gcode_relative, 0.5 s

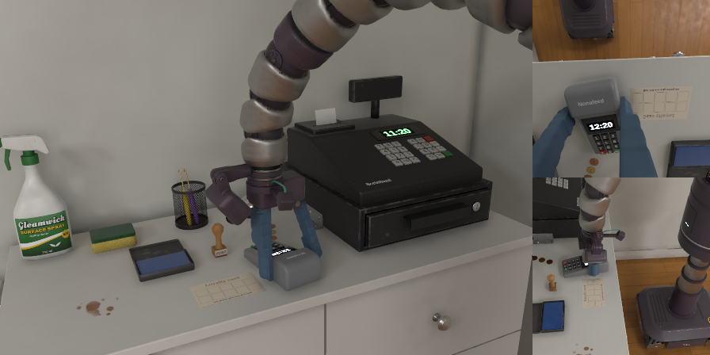R 575 268 20, 1 0 -100, -13 99 0, 94. Camera -186 579 480, 88 -36 -32, -39 -92 -4

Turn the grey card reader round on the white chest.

G91 G1 X0.8 Y0.3 Z0.9 A0.0 B0.0 C0.0 S76.3
